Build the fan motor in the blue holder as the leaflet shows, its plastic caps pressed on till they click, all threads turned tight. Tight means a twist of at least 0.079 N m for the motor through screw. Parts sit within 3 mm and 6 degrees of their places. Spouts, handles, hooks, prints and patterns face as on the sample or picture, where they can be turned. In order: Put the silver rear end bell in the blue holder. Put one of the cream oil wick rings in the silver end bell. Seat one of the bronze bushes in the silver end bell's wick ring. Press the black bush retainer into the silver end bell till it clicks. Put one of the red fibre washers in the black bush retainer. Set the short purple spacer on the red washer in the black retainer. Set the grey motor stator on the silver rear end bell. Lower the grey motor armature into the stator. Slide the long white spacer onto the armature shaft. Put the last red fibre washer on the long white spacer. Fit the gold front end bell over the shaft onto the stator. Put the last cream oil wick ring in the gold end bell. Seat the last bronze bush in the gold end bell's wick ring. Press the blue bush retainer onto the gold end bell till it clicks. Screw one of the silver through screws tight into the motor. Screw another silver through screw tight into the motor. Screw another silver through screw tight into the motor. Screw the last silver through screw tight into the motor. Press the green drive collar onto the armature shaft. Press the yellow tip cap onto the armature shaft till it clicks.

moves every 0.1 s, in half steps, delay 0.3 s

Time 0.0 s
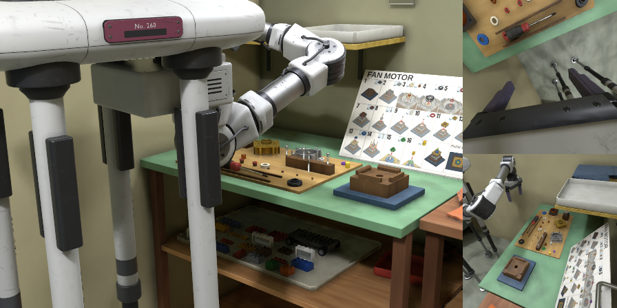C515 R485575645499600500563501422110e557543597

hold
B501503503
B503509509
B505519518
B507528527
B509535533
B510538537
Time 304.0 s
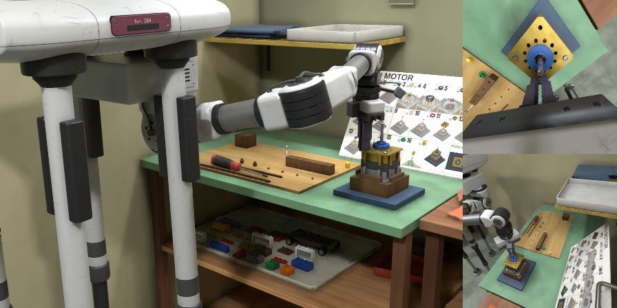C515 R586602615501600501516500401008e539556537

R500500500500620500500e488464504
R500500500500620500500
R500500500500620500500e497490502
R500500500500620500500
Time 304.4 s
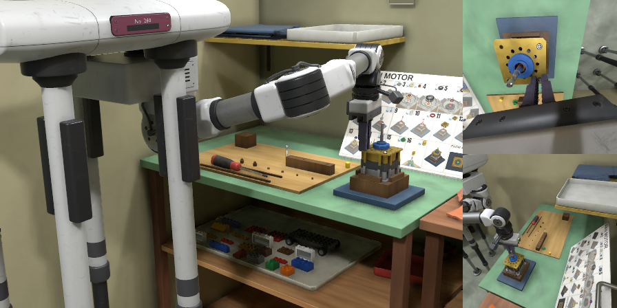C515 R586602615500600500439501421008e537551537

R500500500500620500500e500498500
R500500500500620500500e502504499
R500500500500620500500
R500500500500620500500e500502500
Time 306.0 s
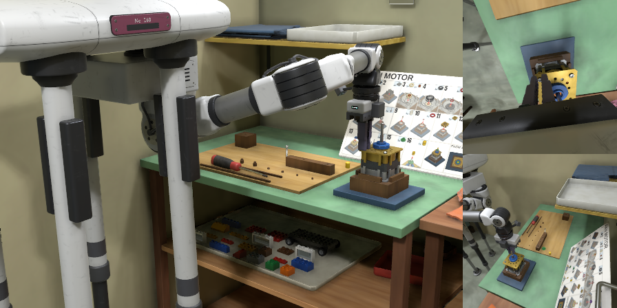C515 R586602615501600500572499570009e536547538

R500500500500574500500
R500500500500532500500
hold
hold
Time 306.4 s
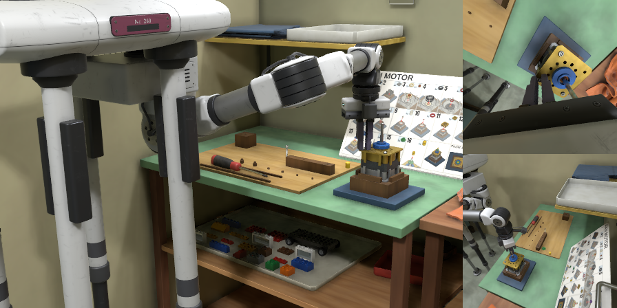C515 R586602615501600500600499495008e536547538

R500500500500500500510
R500500500500500500506
hold
hold
R500496500
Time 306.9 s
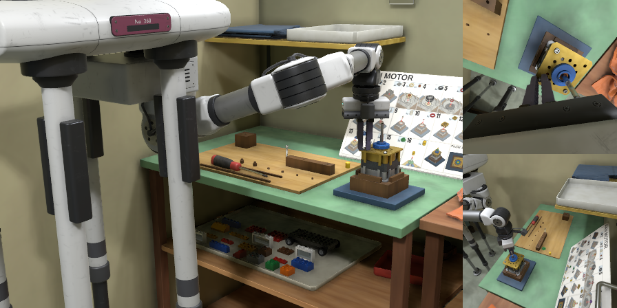C515 R586602615501600500600499493008e536546538

R500476500
R500452500
R500426500e496480508
R498414504500498500500e506496511
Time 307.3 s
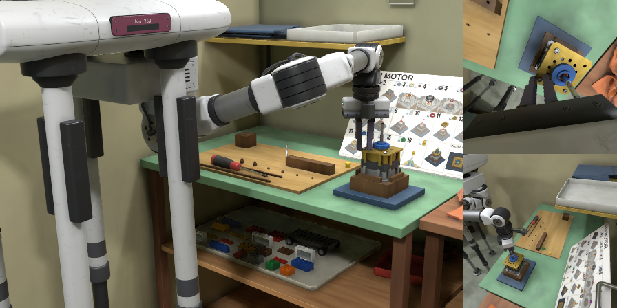C515 R586602615501600500600499493014e536546538

R486430521500478500500e513504517
R473464541498456501507e518506524
R463498556498428501500e524514527
R458518563500408500500e528526529
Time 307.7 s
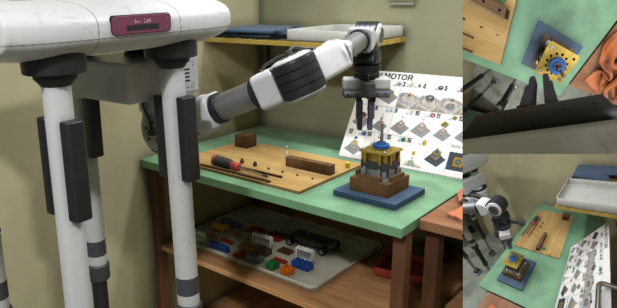C515 R585587615501600501600499494014e535543540

R456528564501398502500
R456530564501396502500
R457528566500396500500
R457528566500396500500
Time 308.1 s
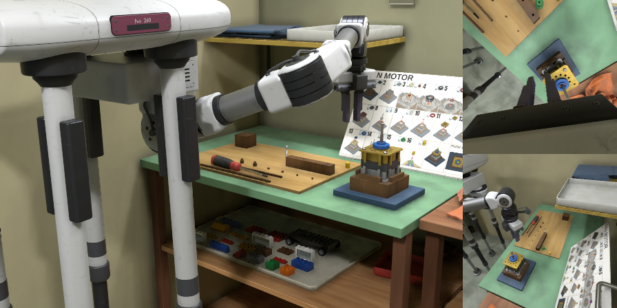C515 R578587626501600500590499544021e540546545

R457528566500396500500e521508544
R457528566500396500500e517502542
R456528564500396500500
R456528564501396502500
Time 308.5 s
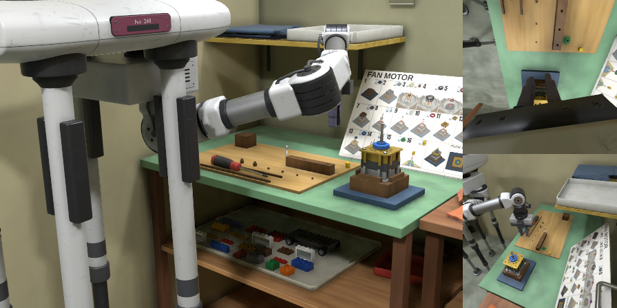C515 R568593641500600500530500595021e546553554

R457528566501396502500
R457528566500396500500e517512558
R457528566500396500500e511498557
R456528564500396500500
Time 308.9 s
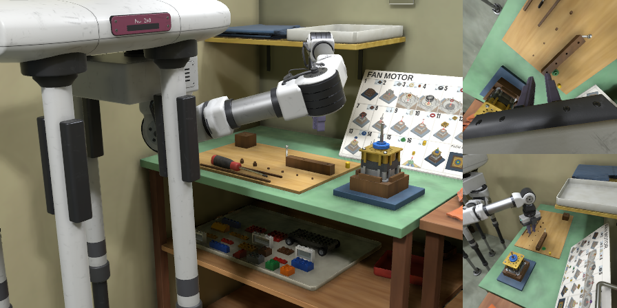C515 R560598652500600500468500595021e550555562

R456528564501396502500
R457528566501396502500
R460526563500400500500
R463526556500408500500
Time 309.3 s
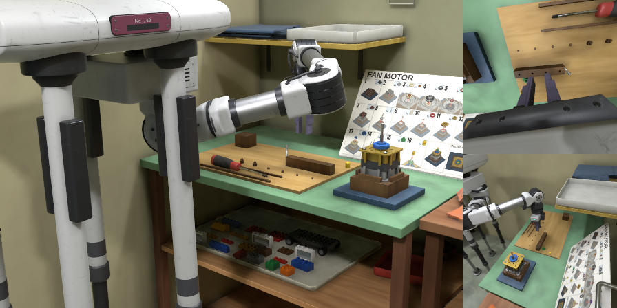C515 R550605667500600500409500542021e553558577

R470526543500436500500
R481526527501464502500
R491518515
hold
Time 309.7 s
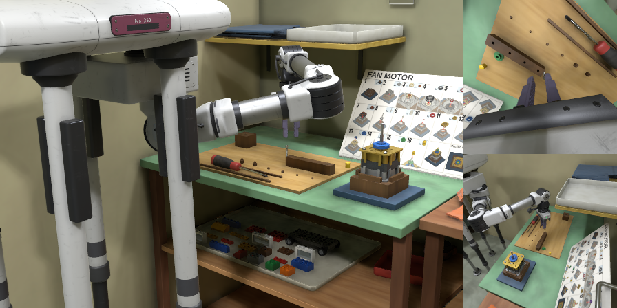C515 R543609677500600499401500486021e554562587

R500500500502500499500
hold
hold
R500512500
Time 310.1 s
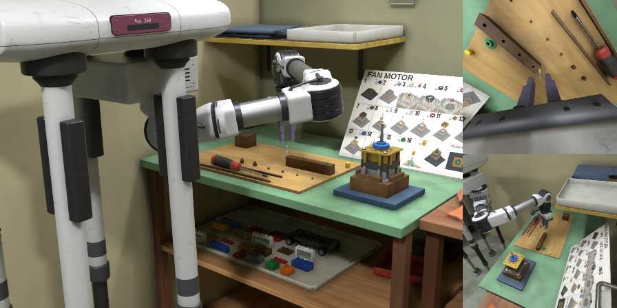C515 R541612680500600500403499477021e555565591

R500524500
R500528500
R500522500500500500479
hold
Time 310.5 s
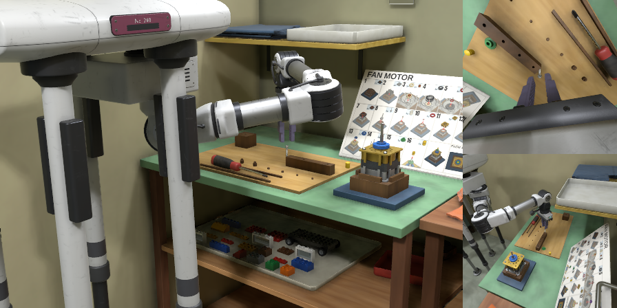C515 R541613680500600500403500476021e555565590

hold
hold
hold
hold
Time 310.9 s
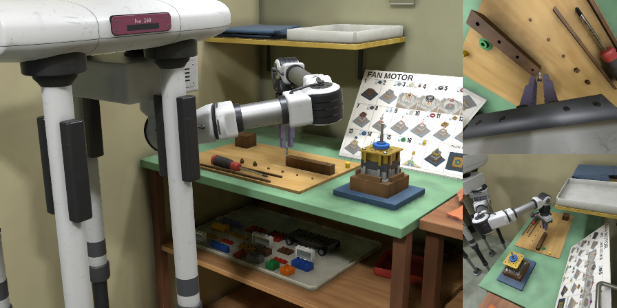C515 R541617680500600500403500476009e555567590

R501498502
R500484500
R502466499500498500500
R510442490500492500500
R521430479498482501500
R543430457498468501500e491452459
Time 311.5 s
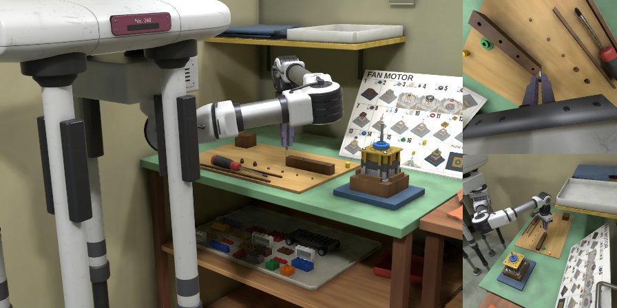C515 R541615680500600500403500476008e555566590

R559440439500454500500e491458439
R571444428500446500500e489466430
R571446428500444500500e485464431
R572448429500444500500e484468439
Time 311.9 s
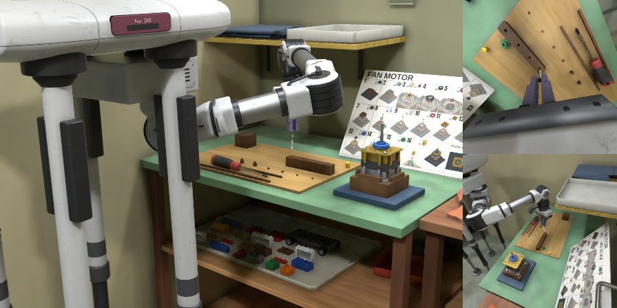C515 R549601672500600500410500457008e553557583

R571446428500444500500
R572448427498444501500e485478454
R572448427498444501500e480468455
R571446428500444500500e482472463
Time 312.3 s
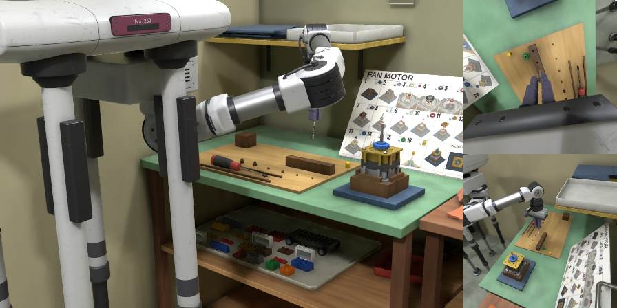C515 R562591660500600501429501429008e551553573

R571446428500444500500
R572448429500444500500
R573448428499444498500e483470481
R572450427499442498500e482468483
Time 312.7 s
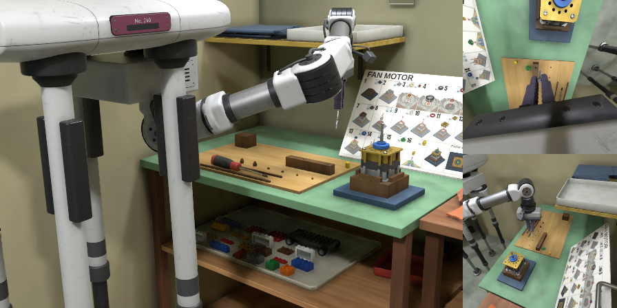C515 R576581645500600500461500408008e548548564

R574452425502442499500e487476490
R575470424500444500500e498502494
R577492423500444500500e502512493
R564524436499446498500
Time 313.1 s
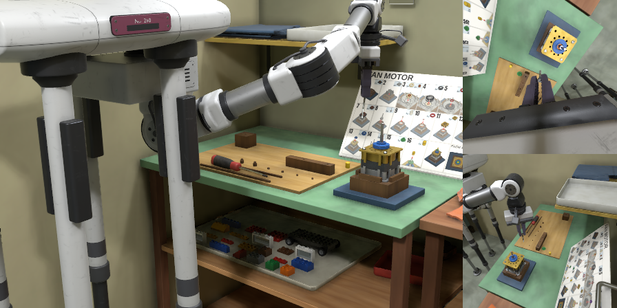C515 R591570631500600500499500400008e545544560

R549552452500448500500
R527568476500456500500e503532478
R511568491500464500500e496518475
R500556500500476497500e497510480
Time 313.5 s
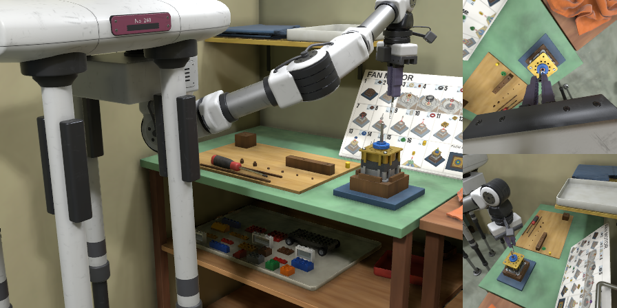C515 R605570617500600500535500406008e545546558

R498542501502488499500e498512484
R500524500500496500500
hold
hold
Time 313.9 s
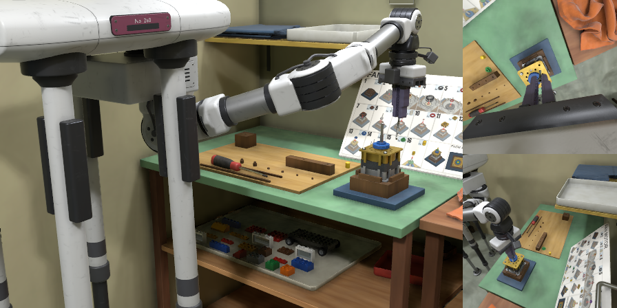C515 R607584615501600501555500417008e545551553

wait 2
R502502503
R504506505
R504508505
R505508504
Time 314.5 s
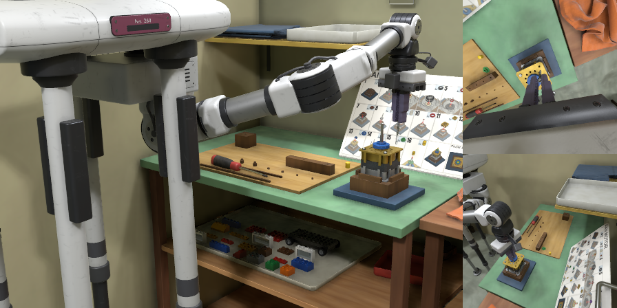C515 R607585615500600500556500417008e545551553

R505506504
R505506504
R502508503
R501512502
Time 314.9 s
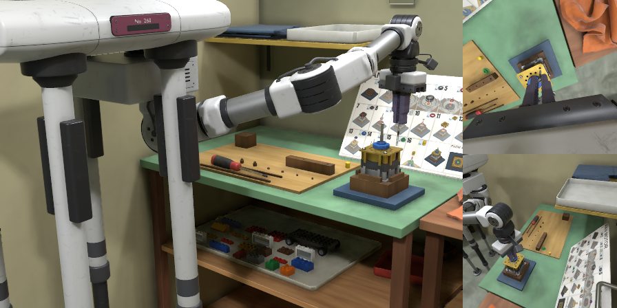C515 R608586615500600500556500417008e546552554

R500512500
R500512500
R499512498
R499514498
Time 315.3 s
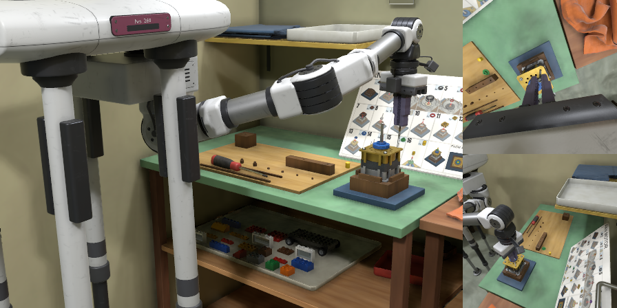C515 R609588616500600500556500417008e546553554

R499512498
R500512500
R500512500
R499514498
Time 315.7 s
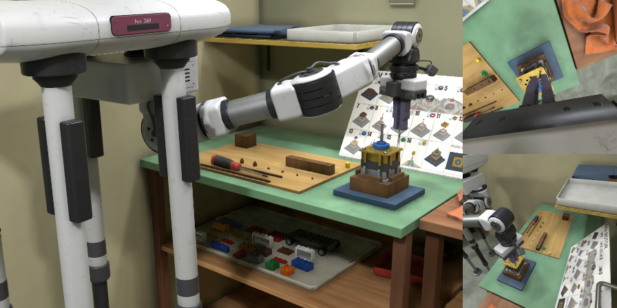C515 R609590616500600500556500417008e546554553

R499512498
R500512500
R500512500500498500500
R498512501500494500500
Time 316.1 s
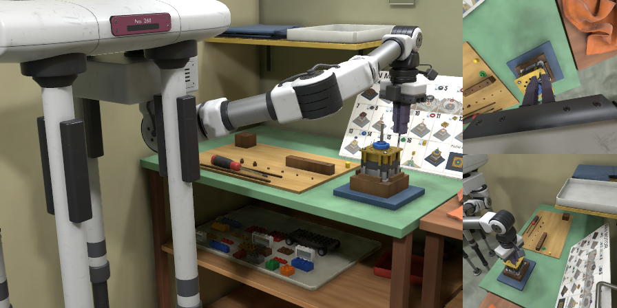C515 R608593616500600500556500417008e546556552

R499512498500492500500
R499512498500490500500
R499512498500490500500
R499512498500490500500
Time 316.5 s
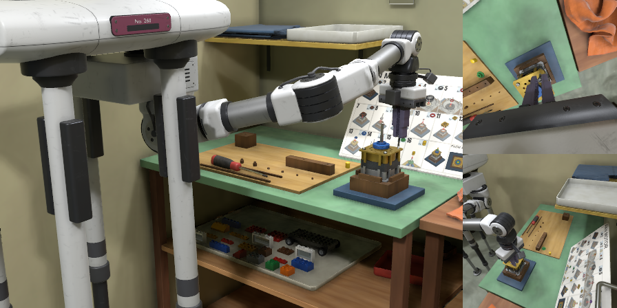C515 R608595616500600500557500418008e547557552

R499512498500490500500
R499512498
R500512500
R500512500
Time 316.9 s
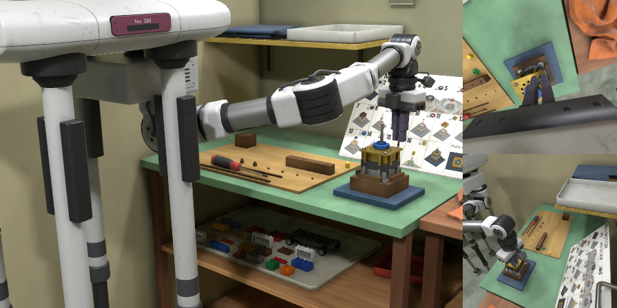C515 R608598616500600500563500422008e547558551

R500512500
R500512500
R500512500
hold
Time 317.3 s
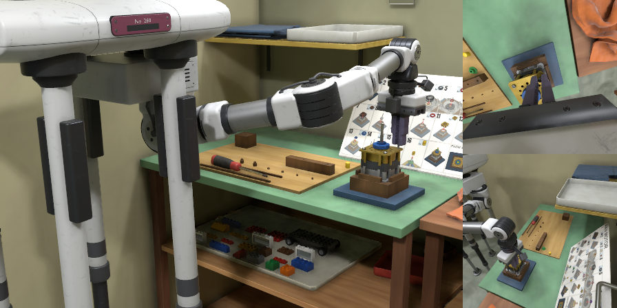C515 R608600615501600500565500424008e547560550

R500500500
R501500502
hold
hold
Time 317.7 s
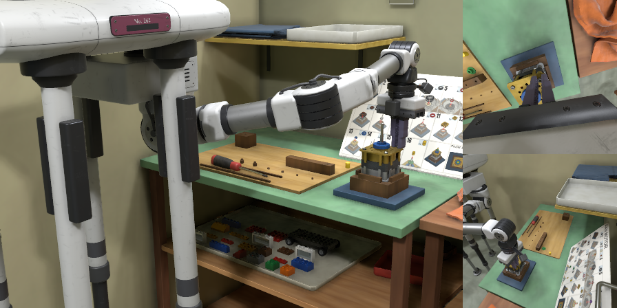C515 R608602615500600500565500424008e547560550

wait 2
R503500500500544500500
R503500500500588500500
R503500500500614500500
R502500503500616500500
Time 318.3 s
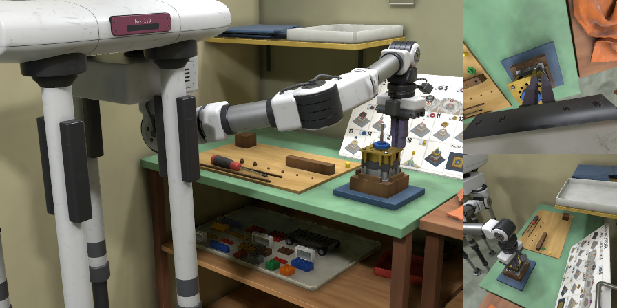C515 R608602615500600500565500424008e547560550

R502500503500616500500
R502500503500616500500
R502500503499616498500
R502500503499616498500
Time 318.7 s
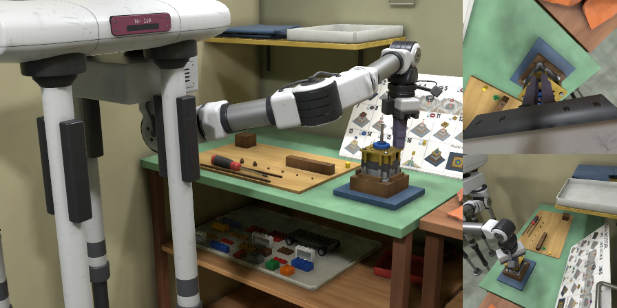C515 R608602615500600500494500400008e546558550

R502500503500616500500
R502500503502616499500
R504500505500616497500
R504500505499616498500
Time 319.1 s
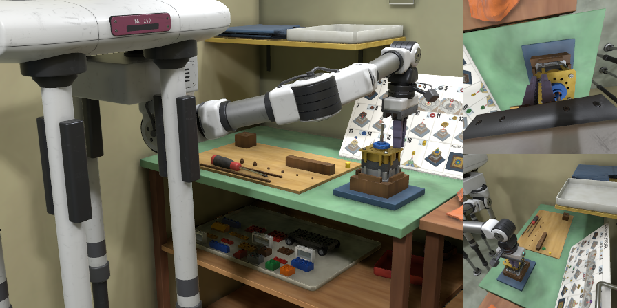C515 R608602615500600500432500427008e546556550

R504500505500616500500
R504500505502618499500
R504500505500618497500
R504500505500616497500
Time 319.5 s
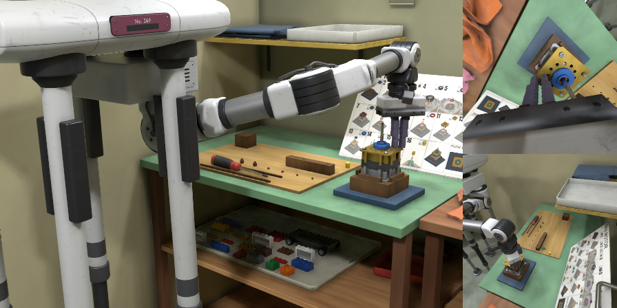C515 R608602615500600500400500497008e545553550

R504500505500616497500
R505500504500616497500
R505500504502616499500e500494503
R505500504502616499500e501500502
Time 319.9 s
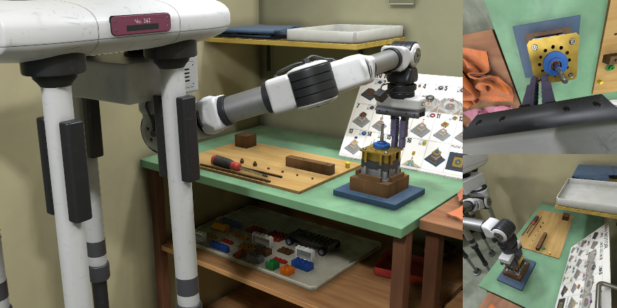C515 R607602615500600500428500569008e544549551

R505500504499616498500
R505500504499616498500e498492504
R504500502500616497500e503508498
R504500502500618497500
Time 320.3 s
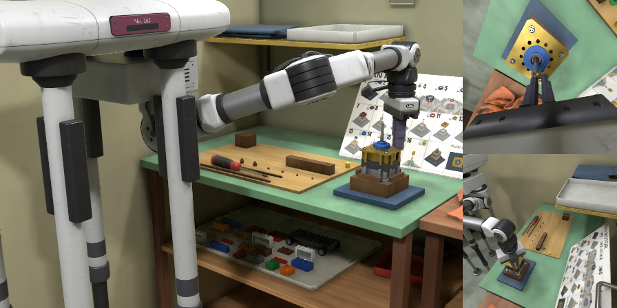C515 R607602615500600500508500600008e543546551

R504500502500618500500e500498503
R506498501500616500500e502504503
R506498501500616500500
R504498502499616498500
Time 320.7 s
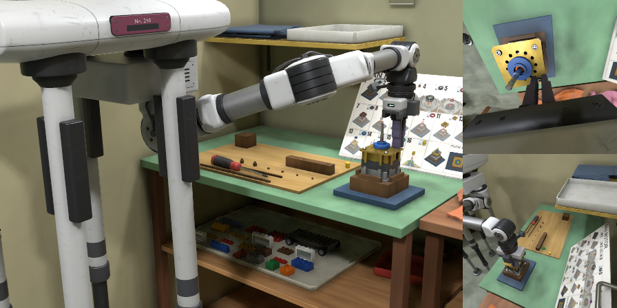C515 R607602615500600500577500564008e543546551

R504498502499616498500
R504498502499610498510
R503500500502574499504e498490501
R501500502502524499500
